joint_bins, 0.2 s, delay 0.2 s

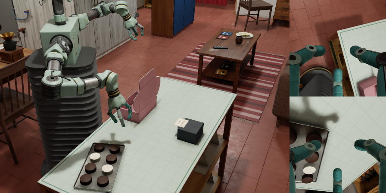R joints 36 86 -46 123 95 -90 88, 383 -463 163, 23 -10 -97, 89 -38 25, 67, tips 0 -41 146, 36 20 147, -37 20 147. L joints 93 66 -75 127 -146 119 4, 472 346 334, 45 13 -88, 88 -25 41, 50, tips 0 33 147, 29 -17 147, -29 -16 147. Torso joints 413. Base. Camera 476 -1827 1097, 1 86 -50, 100 -2 -1

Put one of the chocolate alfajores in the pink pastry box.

124 121 126 86 155 121 71 122 128 128 128 128 128 128 128 128 128 128 128 128 128 128 128 128 90 128 128 128 128 128 128 128 128 128 128 128 128 128
